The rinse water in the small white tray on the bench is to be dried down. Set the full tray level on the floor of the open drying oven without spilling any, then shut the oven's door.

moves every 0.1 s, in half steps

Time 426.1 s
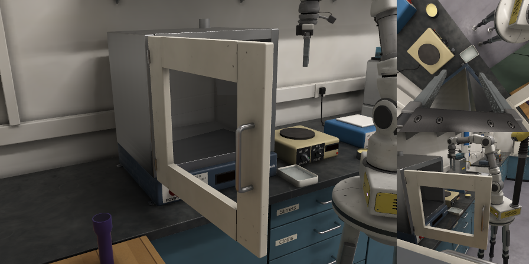C517 R602552600500600500470500405080e630487519

hold
R499508496
R497518491500500500492
R495542483500506500500
R493570471500512500493
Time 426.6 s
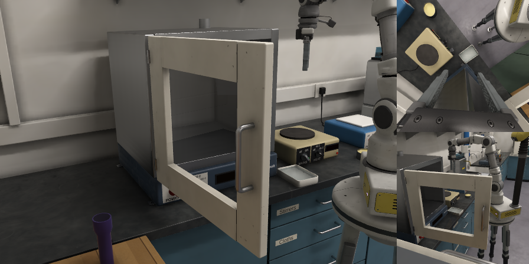C517 R601557598500600500468500405066e630487518

R490592463500522500500
R487604457500532500492
R486608456500540500500
R486612456500544500493
R487610457500544500500
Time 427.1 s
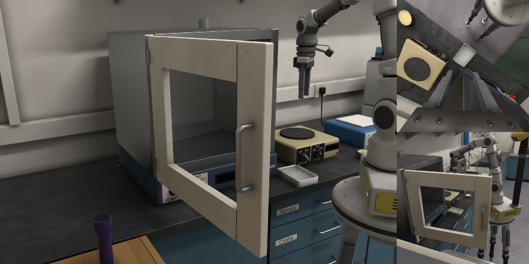C517 R599580589500600500445500416050e629486515

R485612457500544500493
R482612460500542500500
R482610463500542500492
R481614468500542500500
R478616474501542501497
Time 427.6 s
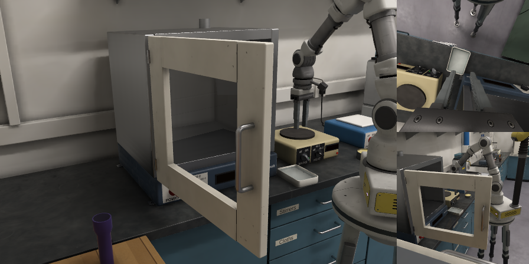C517 R594609579501600500417500444032e624488521

R472614488501536501500
R464612506500528500500
R464606523500518500500
R465600530500510500500
R476580525
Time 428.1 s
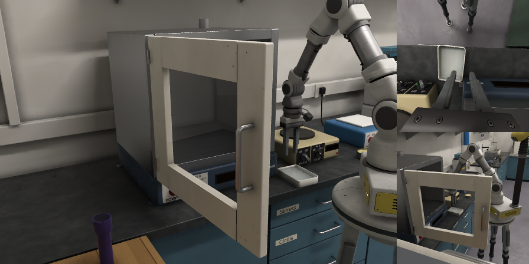C517 R586635581501600500409500460032e610499538

R488556514
R496532504
hold
hold
hold
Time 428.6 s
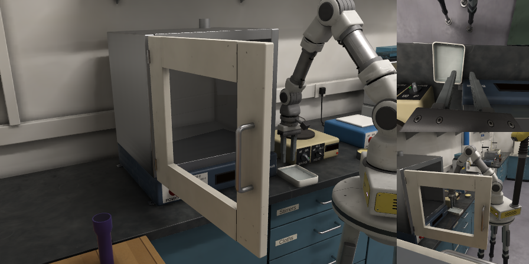C517 R585641583500600500409500460032e606504544

hold
R501502501
R500510500
R500522500
R500542500
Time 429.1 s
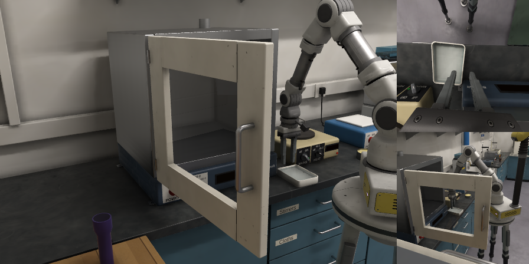C517 R585644583500600500409500460032e606505545

R501560499
R501570499
R500570500
R500556500
R500538500
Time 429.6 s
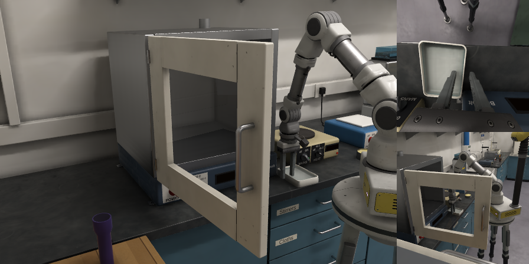C517 R585658583500600500409500460032e601515553

R500518500
hold
hold
R500500500500500500468
hold
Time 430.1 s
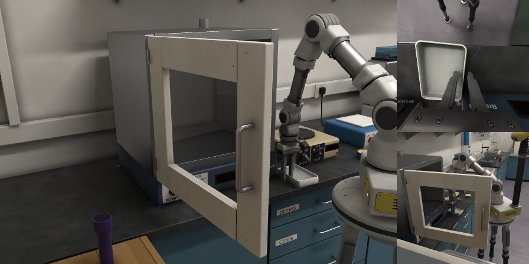C517 R585660583500600500409500460015e600517555

hold
hold
hold
R501496499
R501494499
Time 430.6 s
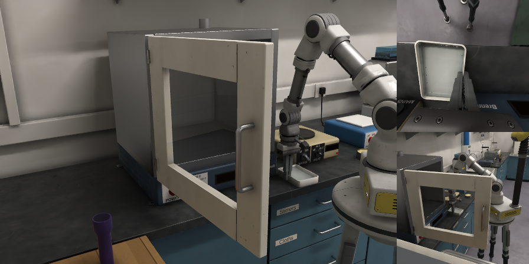C517 R586660582500600500409500460003e601517555

R501488499
R503484497
R504480496
R507476493
R509476489
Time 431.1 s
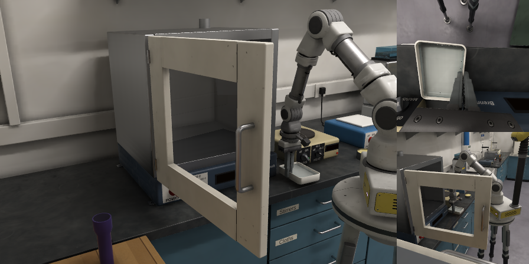C517 R587656581500600500409500460003e602514553

R510476488
R512478486
R512478489
R512480489
R510484490
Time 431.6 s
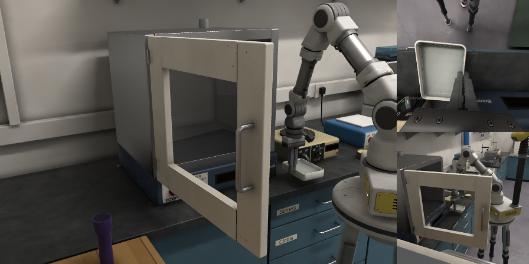C517 R589651578500600500409500460003e605509549

R507488493
R504492496
hold
hold
hold
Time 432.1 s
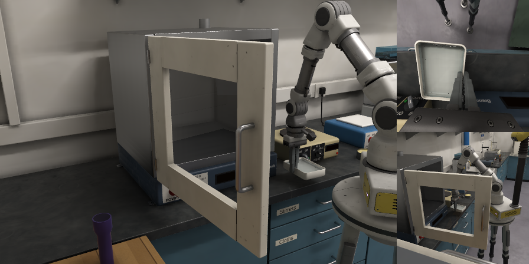C517 R590650578500600500409500460003e606508548

hold
hold
hold
hold
R500496497
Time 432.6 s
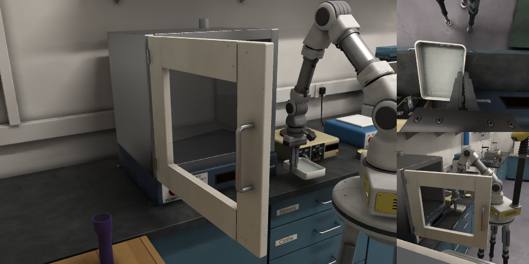C517 R590650578500600500409500460003e606508548

R502492493
R500488489
R499486484
R498482477
R498478472501496499500
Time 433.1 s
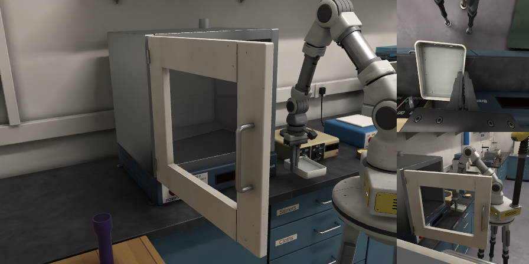C517 R590648575500600500409500460003e606506545

R496472469501494499500
R493470466500492500500
R491466464499488499500
R487464463499484499500
R483462464501478499500
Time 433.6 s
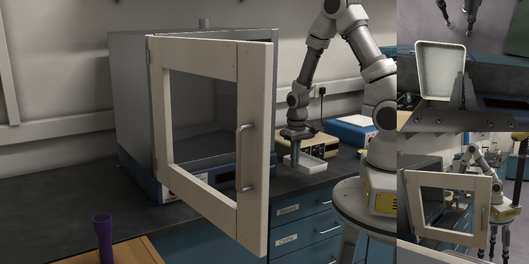C517 R587640566500600500413500451003e607499537

R477460467500474500500
R473458471500470500500
R466458475499466499500
R461460479501464499500
R455460484501462499500
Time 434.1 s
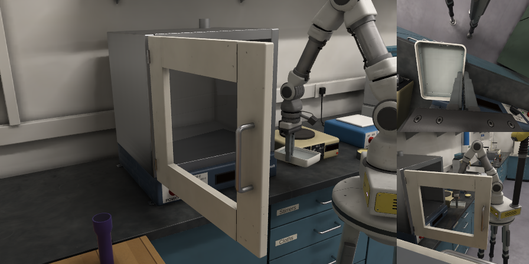C517 R580631559500600500429500429003e610494528

R451462491500462500500e510492488
R446466495500462500500
R446470501500462500500
R442470502500462500500
R439474508500462500500
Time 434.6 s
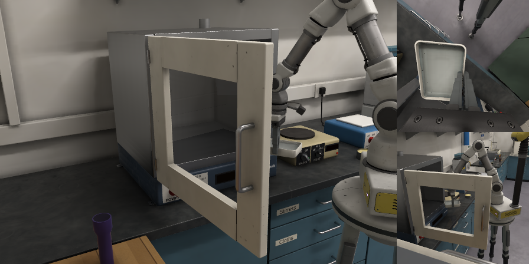C517 R567623558500600500455500411003e611493526

R437478512500462500500
R439484516501462499500
R437486517501460499500
R437488520501460501500
R437490523501460501500
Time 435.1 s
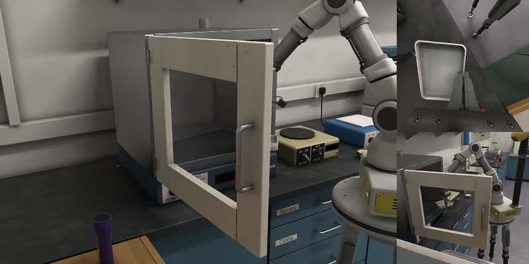C517 R553620562501600500483500401003e605497530

R439492529501462501500
R438494530500462500500
R439496532500462500500
R441496533503462500500
R439496534503462500500
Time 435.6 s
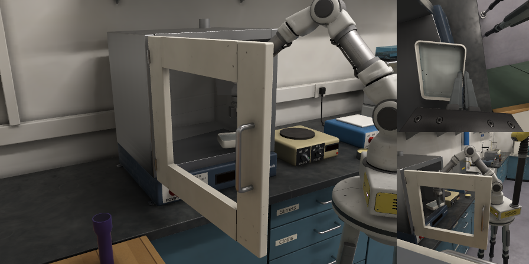C517 R537619570501600500518500402003e599504537

R442496535501464501500
R442496535501466501500
R443496536501470501500
R445496535501476501500
R448496535500482500500
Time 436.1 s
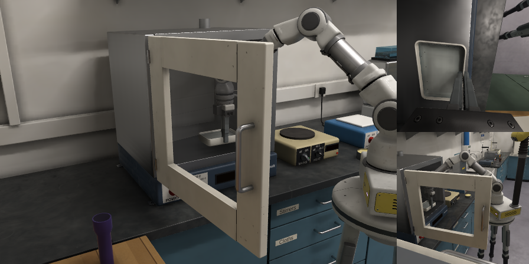C517 R523618578500600500542499409003e591514544

R451498535501488501500
R452500534
R453506532501498501500
R456510529
R464516525
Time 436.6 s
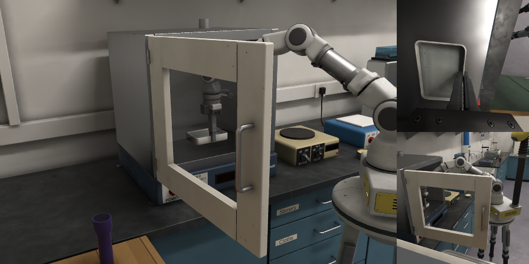C517 R512620586501600499546499411003e583525549

R471518522
R478520515
R483522511
R490522507
R496518504
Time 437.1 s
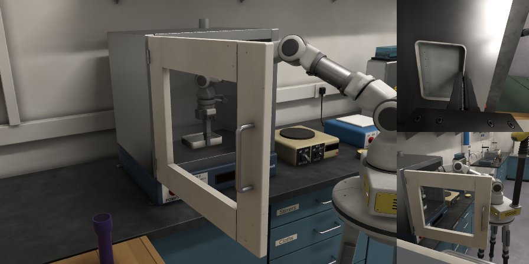C517 R508625589500600499546499411003e579533550

R499512501
R500508500
hold
hold
hold
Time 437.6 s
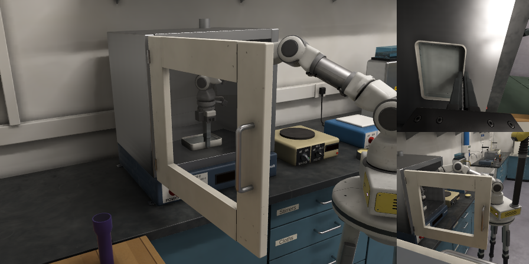C517 R508626589500600500546500411003e578534551

hold
hold
hold
hold
hold
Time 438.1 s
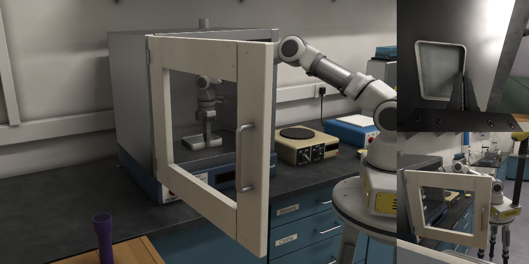C517 R508626589500600500546500411003e578534551

hold
hold
R500502500500500500522
R500504500
hold
